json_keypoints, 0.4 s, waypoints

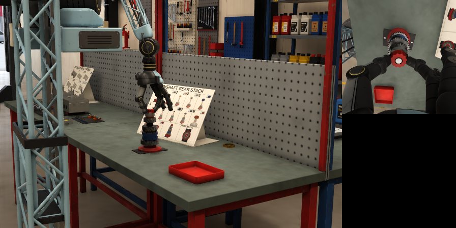R 453 320 199, 1 -1 -100, 97 24 1, 30, tips 0 -29 175, 30 100 175, 0 25 177, -30 95 176. Camera -355 -1657 544, 41 89 -17, 91 -42 1
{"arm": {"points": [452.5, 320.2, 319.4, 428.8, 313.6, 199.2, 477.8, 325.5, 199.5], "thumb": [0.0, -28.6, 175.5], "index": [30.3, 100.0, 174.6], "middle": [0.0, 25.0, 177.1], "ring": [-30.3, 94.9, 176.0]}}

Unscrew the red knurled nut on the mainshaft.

{"arm": {"points": [453.1, 322.6, 319.5, 443.7, 307.8, 199.5, 463.7, 336.6, 199.5], "thumb": [0.0, -11.4, 169.3], "index": [30.3, 99.9, 174.7], "middle": [0.0, 2.0, 168.1], "ring": [-30.3, 95.3, 176.0]}}
